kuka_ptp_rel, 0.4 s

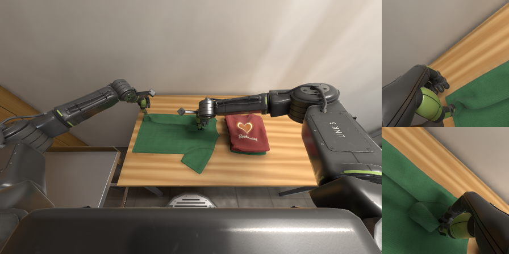R joints 83 22 -111 94 50 -63 89, 502 -45 33, -15 0 -99, 99 1 -15, 0, tips 13 39 126, 21 50 126, 4 51 126, -13 47 121, -28 49 110. L joints 66 47 -75 91 49 -63 49, 575 243 82, -7 0 -100, -100 -1 7, 34, tips 15 -22 124, 21 -71 125, 4 -71 125, -12 -72 122, -27 -73 109. Torso joints 462. Base. Head 0 55. Camera 96 1 599, 57 0 -82, 0 -100 0

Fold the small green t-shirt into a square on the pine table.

R: PTP_REL {A1 1.26, A2 -1.98, A3 3.51, A4 -9.52, A5 17.88, A6 -1.26, A7 -15.16}
L: GRIP(34.2)
